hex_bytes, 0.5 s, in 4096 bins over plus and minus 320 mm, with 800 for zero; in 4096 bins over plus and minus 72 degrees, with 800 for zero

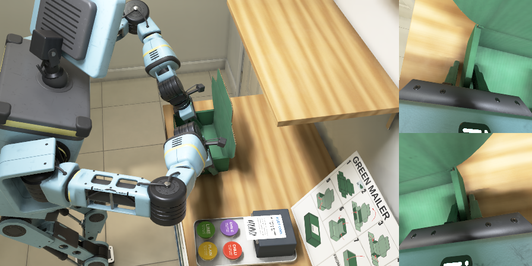R 62 1165 912, 41 91 8, 19 0 -98, 18. L 8 1167 1136, 45 89 8, 18 0 -98, 30. Base. Camera 1188, 1 73 68, 100 -1 0

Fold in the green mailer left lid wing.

81B7FA7A97ED605811FF98B27C46277DE7DF7EACEC800800800
